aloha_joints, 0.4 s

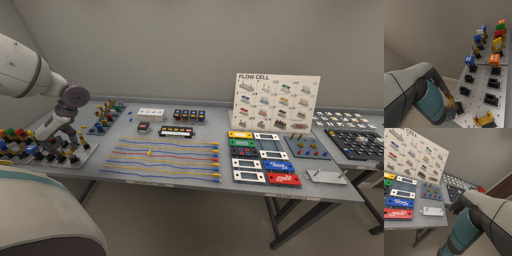R joints 77 54 -36 131 -128 100 -127, 629 -230 222, 0 0 -100, 100 0 0, 119, tips 21 -14 152, 30 130 154, 6 130 155. L joints 38 124 -55 118 101 -79 172, 233 716 96, -1 2 -100, 98 -20 -1, 20, tips 22 -30 153, 23 -86 155, 9 -55 79. Torso joints 454. Base. Head 36 40. Camera 198 50 560, 62 45 -64, 59 -81 0
[0.663, 2.156, -0.965, 2.055, 1.754, -1.385, 3.006, 0.17, 0.022, -0.030, 0.153, 0.023, -0.086, 0.155, 0.009, -0.055, 0.079, 1.337, 0.942, -0.628, 2.284, -2.236, 1.742, -2.211, 1.00, 0.021, -0.014, 0.152, 0.030, 0.130, 0.154, 0.006, 0.130, 0.155, 0.454, 0.000, 0.000, 0.000, 0.628, 0.699]

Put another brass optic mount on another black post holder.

[0.568, 2.169, -0.937, 2.051, 1.775, -1.315, 3.010, 0.04, 0.023, -0.039, 0.151, 0.024, -0.078, 0.152, 0.009, -0.055, 0.079, 1.337, 0.942, -0.628, 2.283, -2.236, 1.741, -2.212, 1.00, 0.021, -0.014, 0.152, 0.030, 0.130, 0.154, 0.006, 0.130, 0.155, 0.454, 0.000, 0.000, 0.000, 0.628, 0.699]
